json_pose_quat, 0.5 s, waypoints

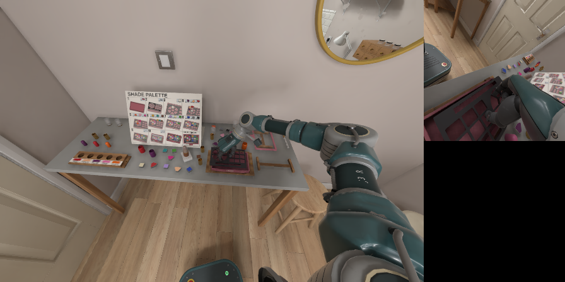R 544 -184 52, 2 1 -100, -15 99 1, 23, tips 15 20 124, 15 73 126, 7 44 65, -10 41 58, -22 41 53. Base. Camera 133 -21 629, 67 -15 -72, -22 -98 0
{"arm": {"position": [0.544, -0.184, 0.052], "rotation": [0.013, -0.076, 0.997, 0.004], "gripper": 0.023, "thumb": [0.015, 0.020, 0.124], "index": [0.015, 0.073, 0.126], "middle": [0.007, 0.044, 0.065], "ring": [-0.010, 0.041, 0.058], "little": [-0.022, 0.041, 0.053]}, "base": [0.000, 0.000, 0.000]}

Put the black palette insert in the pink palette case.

{"arm": {"position": [0.540, -0.194, 0.045], "rotation": [0.034, -0.072, 0.997, 0.003], "gripper": 0.008, "thumb": [0.015, 0.029, 0.123], "index": [0.016, 0.064, 0.124], "ring": [-0.010, 0.042, 0.058], "little": [-0.021, 0.042, 0.052]}}
